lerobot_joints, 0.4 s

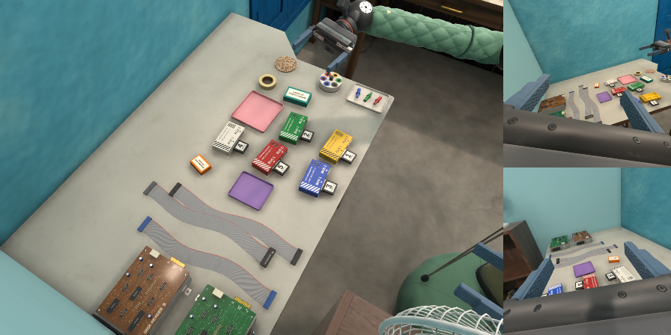R joints -33 35 50 109 -58 51 -73, 490 -727 281, 91 41 -7, 41 -91 7, 110. L joints 10 3 -20 138 50 -66 135, 570 -72 427, 45 -89 -7, -82 -38 -43, 110. Torso joints 824. Camera 940 -35 997, -19 -50 -85, -93 37 -1
{"right_j1.pos": -32.5, "right_j2.pos": 35.5, "right_j3.pos": 49.6, "right_j4.pos": 108.7, "right_j5.pos": -58.3, "right_j6.pos": 51.4, "right_j7.pos": -72.6, "right_grip.pos": 100, "left_j1.pos": 10.4, "left_j2.pos": 3.5, "left_j3.pos": -20.1, "left_j4.pos": 138.3, "left_j5.pos": 49.9, "left_j6.pos": -66.2, "left_j7.pos": 134.8, "left_grip.pos": 100, "t1.pos": 823.7}

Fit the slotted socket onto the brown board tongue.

{"right_j1.pos": -31.6, "right_j2.pos": 36.7, "right_j3.pos": 47.3, "right_j4.pos": 108.0, "right_j5.pos": -58.5, "right_j6.pos": 53.3, "right_j7.pos": -74.4, "right_grip.pos": 80, "left_j1.pos": 10.4, "left_j2.pos": 3.5, "left_j3.pos": -20.0, "left_j4.pos": 138.3, "left_j5.pos": 49.9, "left_j6.pos": -66.2, "left_j7.pos": 134.9, "left_grip.pos": 100, "t1.pos": 823.7}
